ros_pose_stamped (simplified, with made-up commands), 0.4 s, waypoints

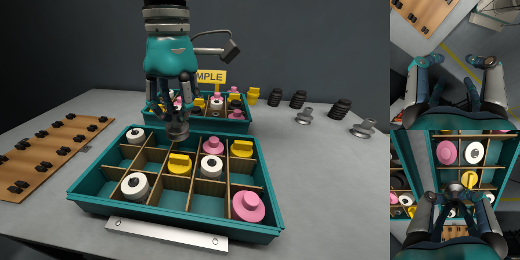R 391 -94 143, -1 0 -100, -22 98 0, 17, tips 0 -14 121, 15 0 122, 0 16 122, -15 0 121. L 391 365 198, 1 0 -100, -50 -87 0, 56, tips 0 35 123, 35 0 123, 0 -34 123, -35 0 123. Base. Head -23 37. Camera 157 -34 282, 74 -31 -60, -39 -92 0
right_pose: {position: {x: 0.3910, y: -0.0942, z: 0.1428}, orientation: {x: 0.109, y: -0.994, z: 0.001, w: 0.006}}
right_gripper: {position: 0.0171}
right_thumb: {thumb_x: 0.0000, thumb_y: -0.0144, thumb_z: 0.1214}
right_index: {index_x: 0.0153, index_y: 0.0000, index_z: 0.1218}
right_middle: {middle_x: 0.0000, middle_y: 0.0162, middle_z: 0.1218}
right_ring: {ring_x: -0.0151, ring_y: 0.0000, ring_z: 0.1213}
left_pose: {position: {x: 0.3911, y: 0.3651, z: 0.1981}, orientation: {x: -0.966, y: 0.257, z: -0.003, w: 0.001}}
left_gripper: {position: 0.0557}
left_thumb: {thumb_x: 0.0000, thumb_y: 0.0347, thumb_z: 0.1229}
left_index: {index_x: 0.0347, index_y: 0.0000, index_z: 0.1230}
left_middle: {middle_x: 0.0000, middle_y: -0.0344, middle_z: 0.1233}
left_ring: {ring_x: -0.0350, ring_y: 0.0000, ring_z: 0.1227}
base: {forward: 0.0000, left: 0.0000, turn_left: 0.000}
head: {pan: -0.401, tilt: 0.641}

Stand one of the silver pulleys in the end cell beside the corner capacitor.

right_pose: {position: {x: 0.4173, y: 0.0276, z: 0.1291}, orientation: {x: 0.110, y: -0.994, z: -0.001, w: 0.004}}
right_gripper: {position: 0.0022}
right_thumb: {thumb_x: 0.0000, thumb_y: 0.0073, thumb_z: 0.1066}
right_index: {index_x: -0.0177, index_y: -0.0010, index_z: 0.0958}
right_middle: {middle_x: 0.0010, middle_y: -0.0158, middle_z: 0.0978}
right_ring: {ring_x: 0.0149, ring_y: -0.0010, ring_z: 0.0993}
left_pose: {position: {x: 0.3908, y: 0.3651, z: 0.1981}, orientation: {x: -0.966, y: 0.257, z: -0.003, w: 0.000}}
left_gripper: {position: 0.0558}
left_thumb: {thumb_x: 0.0000, thumb_y: 0.0345, thumb_z: 0.1228}
left_index: {index_x: 0.0343, index_y: 0.0000, index_z: 0.1229}
left_middle: {middle_x: 0.0000, middle_y: -0.0345, middle_z: 0.1232}
left_ring: {ring_x: -0.0351, ring_y: 0.0000, ring_z: 0.1226}
base: {forward: -0.0002, left: 0.0000, turn_left: 0.000}
